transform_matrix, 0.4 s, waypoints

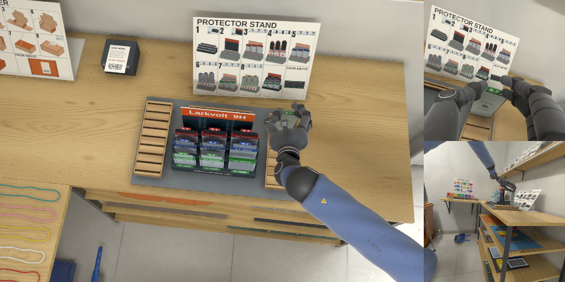R 1049 -279 1071, 89 -12 -44, -1 -97 25, 26, tips 0 -25 177, 15 21 177, -15 26 178. Base. Camera 518 -47 2200, 36 0 -93, 1 -100 0
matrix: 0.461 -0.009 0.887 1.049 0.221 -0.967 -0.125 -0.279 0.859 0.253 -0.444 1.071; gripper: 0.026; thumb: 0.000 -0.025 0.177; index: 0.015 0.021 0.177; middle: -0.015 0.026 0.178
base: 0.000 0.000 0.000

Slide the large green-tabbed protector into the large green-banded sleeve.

matrix: 0.464 -0.010 0.886 1.025 0.220 -0.967 -0.126 -0.273 0.858 0.253 -0.446 1.146; gripper: 0.011; thumb: 0.000 -0.022 0.176; index: 0.015 0.022 0.178; middle: -0.015 0.022 0.177
